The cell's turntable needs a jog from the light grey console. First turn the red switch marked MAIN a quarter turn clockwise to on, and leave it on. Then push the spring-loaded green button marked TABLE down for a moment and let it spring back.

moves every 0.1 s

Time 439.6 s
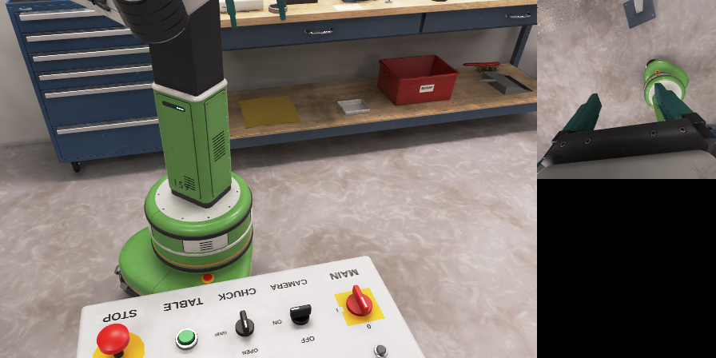C538 R496583495515598487401514490094e456554431

hold
R500502500
R500509500e500509500
R500518500e500518500
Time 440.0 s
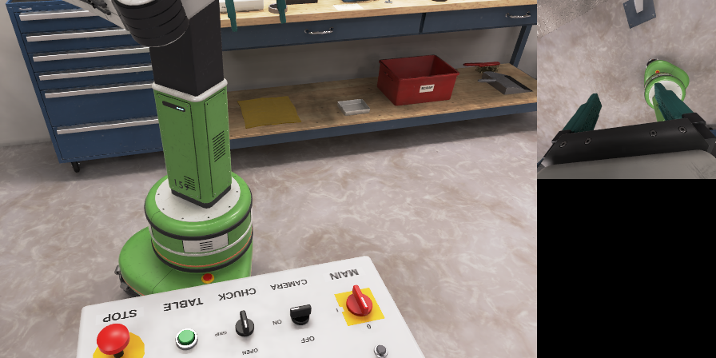C538 R496586495515598487401514490094e456556431

R499524500e500524500
R500525500e500524500
R500523500e500523500
R500518500e501520501
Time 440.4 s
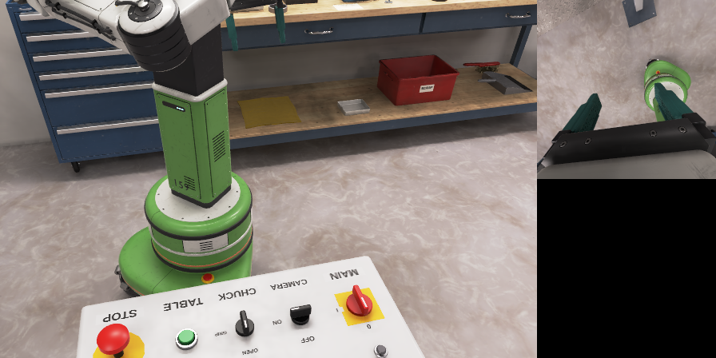C538 R496596495515598487401514490094e456566431

R500510501e501512501
hold
hold
hold
hold
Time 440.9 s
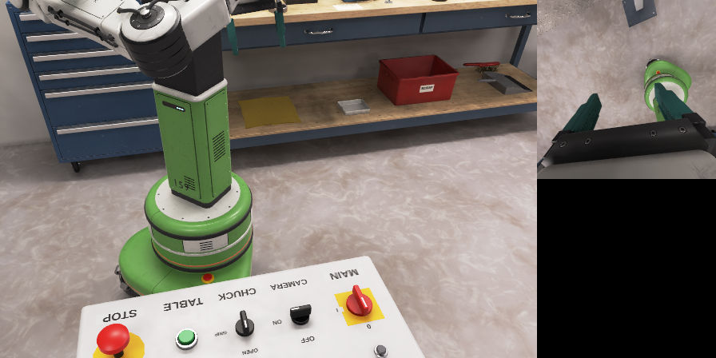C538 R496598495515598487401514490094e456569431

R500500499500500500460
R501499493500500500460
R503498486500500500460
R507498473
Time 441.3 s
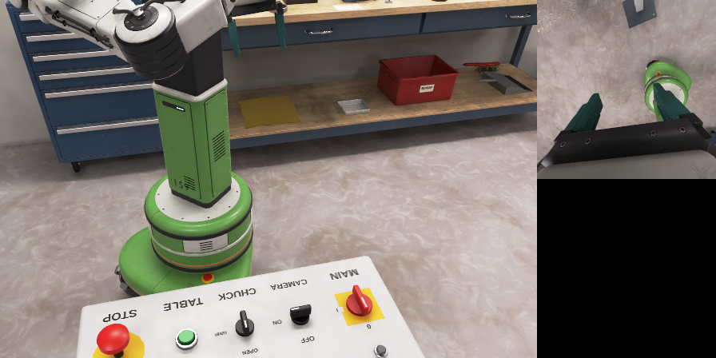C538 R497598490515598487401514490085e455569429

R511498461499499499460e481503480
R513499452498499499460e478506479
R514501448498499499460
R514503446497499499467
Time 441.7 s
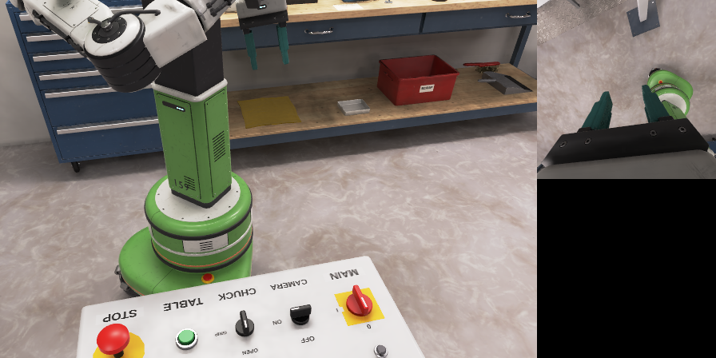C538 R503598469517597485402515488049e446570420

R514505446496499498500
R514505447496500497500
R514506447496500497500
R514508446495499497500
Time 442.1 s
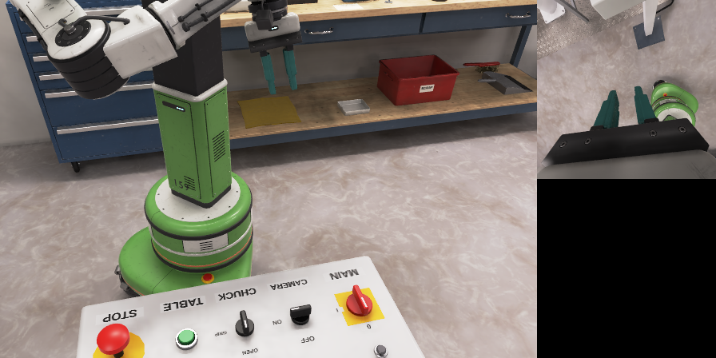C538 R509600446520596480402517487030e435569412

R514509447495499497500
R514510447495499497500
R514511447495499497500e488505494
R514513448494500497500
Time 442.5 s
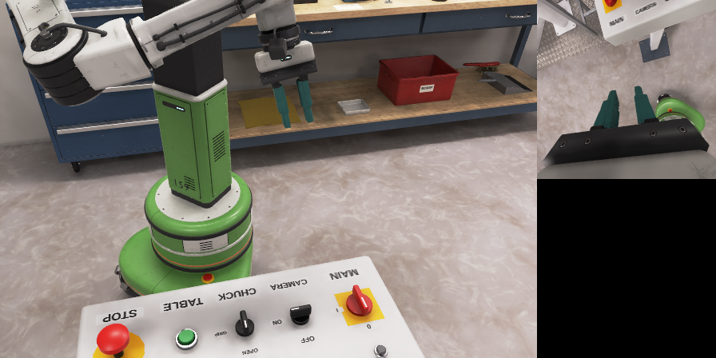C538 R516605423524593473403520484030e428570408

R513514448494500497500
R513514449495499497500
R513515449495499497500
R514517450495500497500
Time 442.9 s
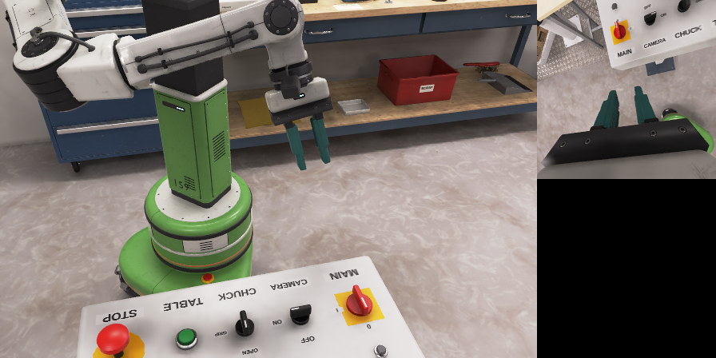C538 R521612400527590466404522481030e425571407

R514518450496500497500
R514520451496499497500
R514522452496499498500
R514524455497499498500
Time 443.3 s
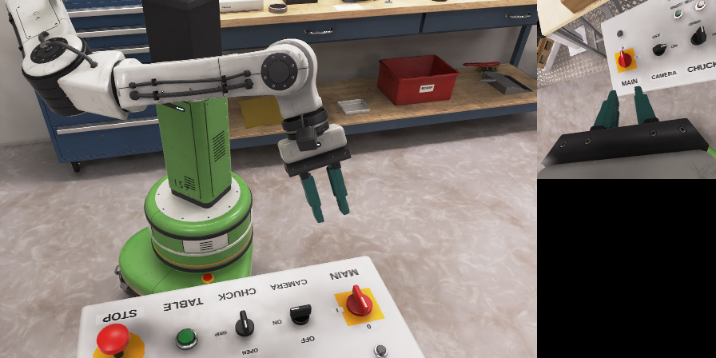C538 R527621379530587462405523479030e427574408

R514526457497499498500
R513526465
R512523474
R509518484
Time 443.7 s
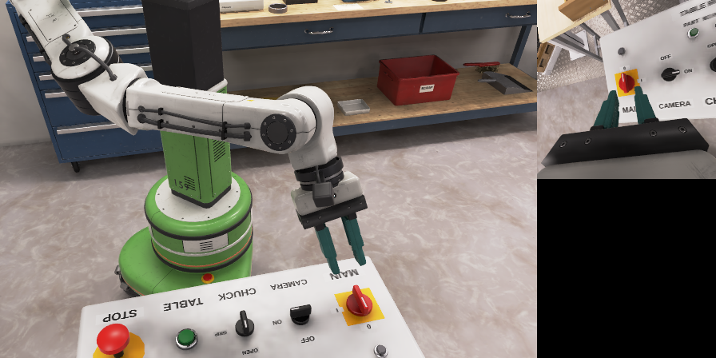C538 R532631364531586460405524478030e434576413

R506512493
R504506499
hold
R501500501
hold
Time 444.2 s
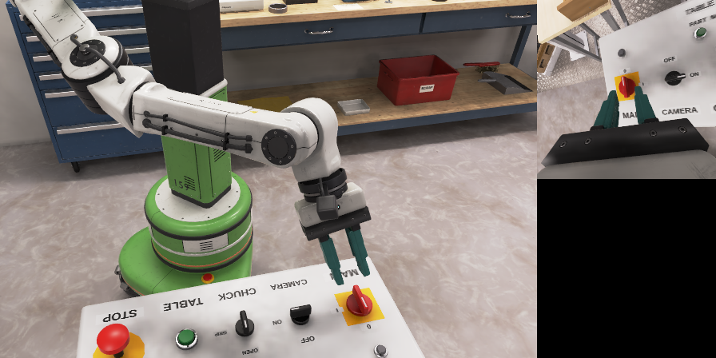C538 R533634363531586460406524478030e437577415

R501500500
R502503500
R504506498499499500500
R506511495
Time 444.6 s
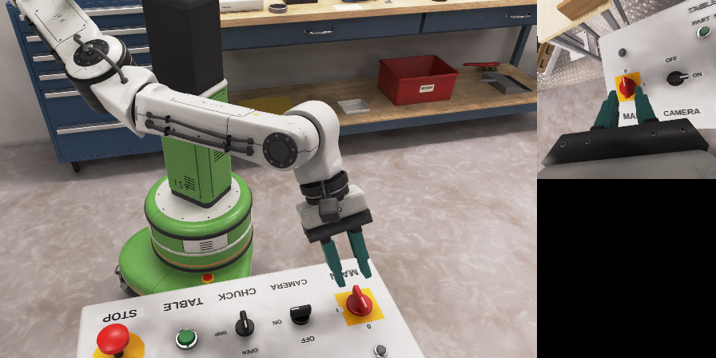C538 R534635363532586460406524478030e439577416

R507514494
R507514495
R505511495500500500470
R503507496
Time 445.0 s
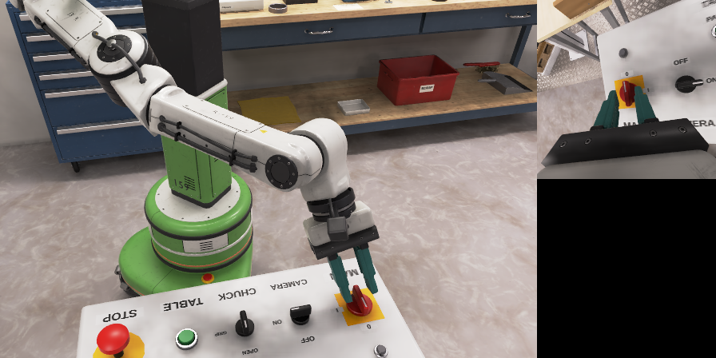C538 R537641360532586460406524477030e446577422

R501504498
R500502499
hold
hold
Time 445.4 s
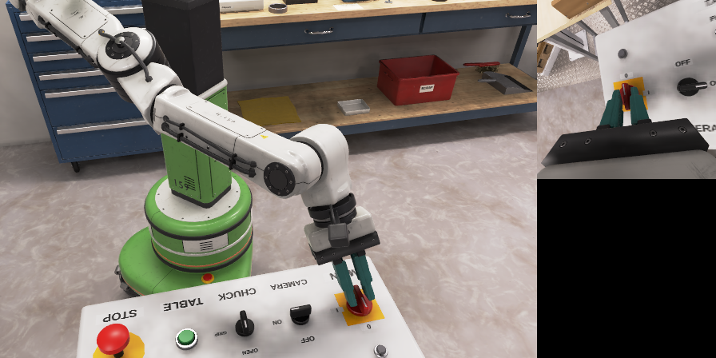C538 R537642360532586460406524477013e448577424

hold
hold
hold
R501499501502504497500
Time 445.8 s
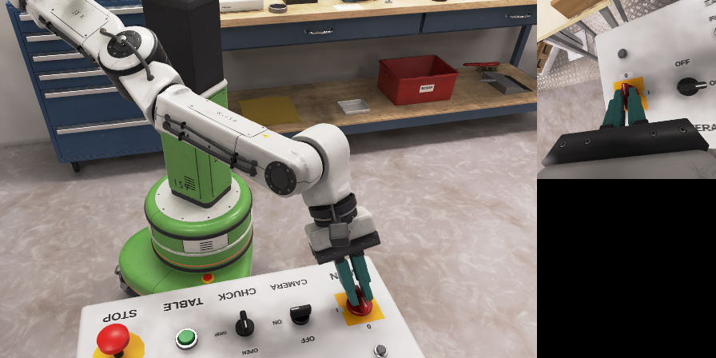C538 R537642360531586460405523477012e448576424

R501499501504510494500
R500499501507520490500
R500499501511528486500
R500499501513533483500
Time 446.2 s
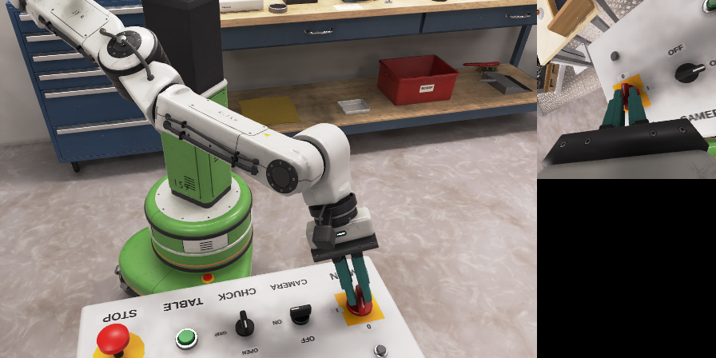C538 R537642360530586459407535505013e448576424

R501500501513535482500
R501500501513535482500
R501501501513534482500
R501500501513534482500
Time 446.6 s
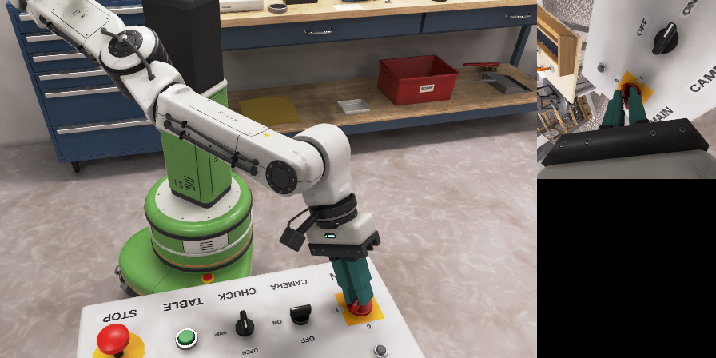C538 R537643359530586459433550555014e449576424

R501499502513534483500
R501499502512532484500
R501499501510527486500
R501500501507519490500
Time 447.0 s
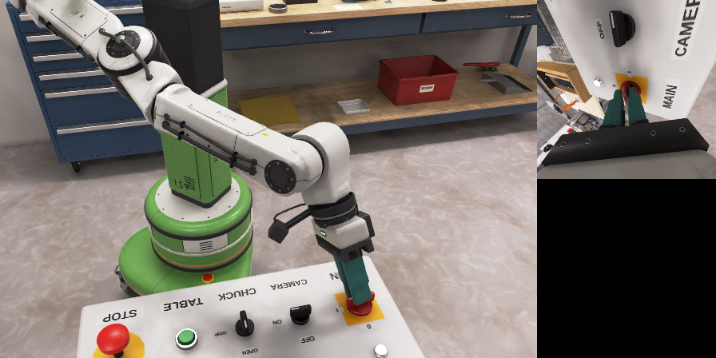C538 R537642360531587460478547585012e448576424

R501501500504512494500
R501502500502506497500
R501502501
hold
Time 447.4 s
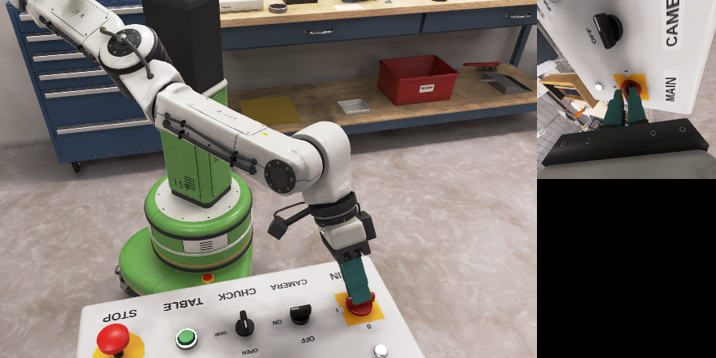C538 R537642360530587460489545589012e449576424

hold
R501502501500501499514
R501502501500501499509
hold
R501502501500500499500
hold
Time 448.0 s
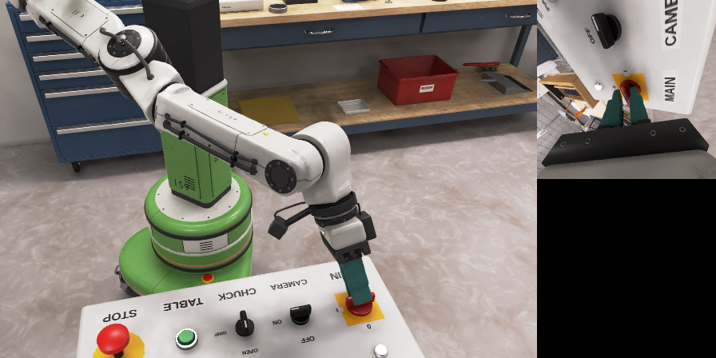C538 R537642360531587460489545589021e448576424

hold
R499496499
R498491500
R493483498499498501500
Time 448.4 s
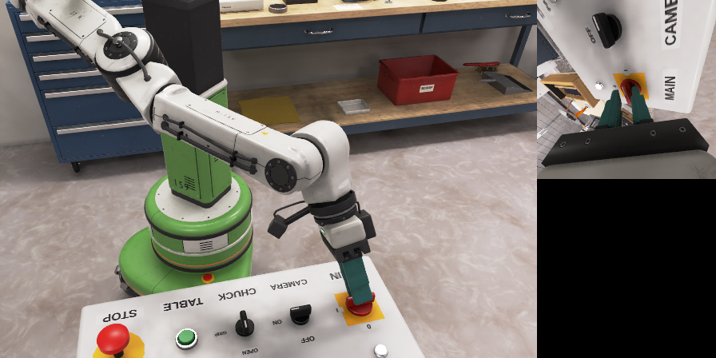C538 R537641360531586460489545589021e447576423

R483476494498493504500
R470475491497489506479
R460480489496486508500e454504470
R455487488496485509500e451507475
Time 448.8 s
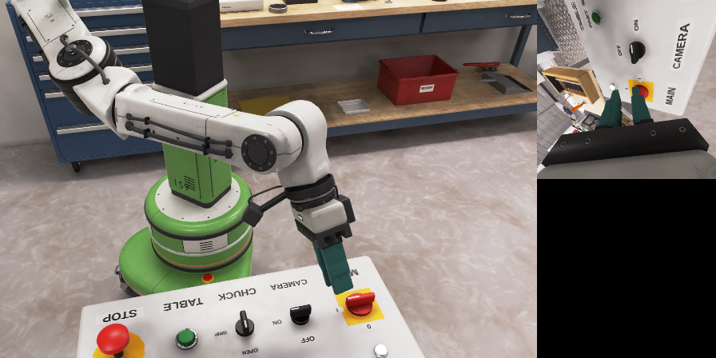C538 R525631356530587460473547584021e431577411

R453492487496485509500
R452495486496485509500
R452498486496484509500
R452500486496484509500
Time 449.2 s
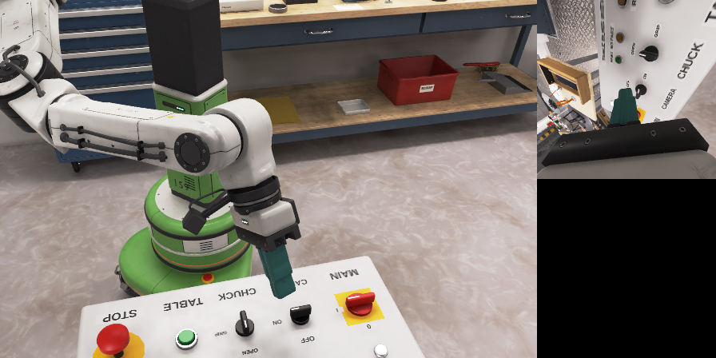C538 R505629351528588461449548572000e411579403

R452502487496485509500
R453504487495485508500
R453507487495485508500
R457511487496486508500
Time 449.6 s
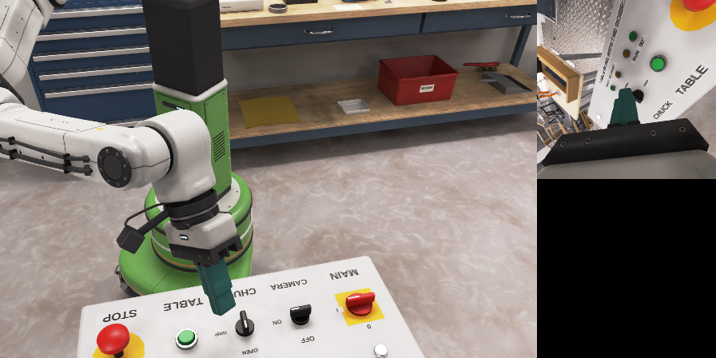C538 R485630345526588460429545554000e393580399

R465516490497487508500
R476517494498490506500
R487515497498494504500
R495509498499497502500
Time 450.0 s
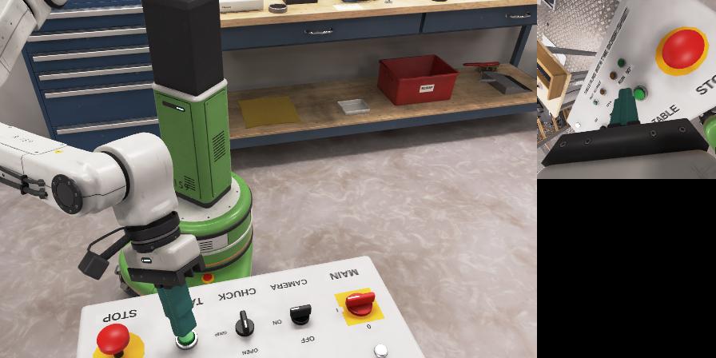C538 R474637341524589460418540541000e385583400

R499504499
R500501500500500500500
hold
hold
